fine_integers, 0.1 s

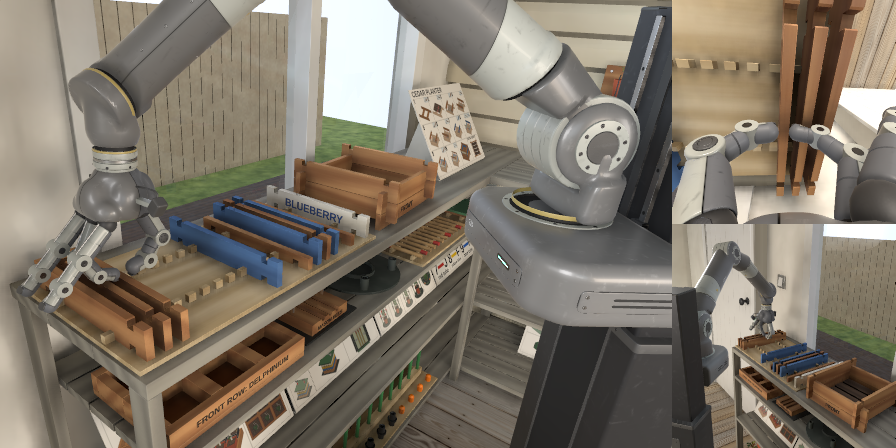R 701 -67 59, 3 5 -100, 64 77 6, 12, tips 0 -19 157, 30 124 157, 0 17 160, -30 125 157. Base. Camera 434 618 448, -9 -92 -39, -100 7 6
70072,-6682,5926,10565,29398,856,1241,0,-1917,15746,3035,12439,15726,0,1654,15982,-3034,12483,15692,0,0,0

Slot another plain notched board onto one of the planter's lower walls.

70072,-6660,5923,10563,29398,856,267,0,-1417,15746,3034,12509,15672,0,1154,15982,-3034,12454,15686,2,-3,-3
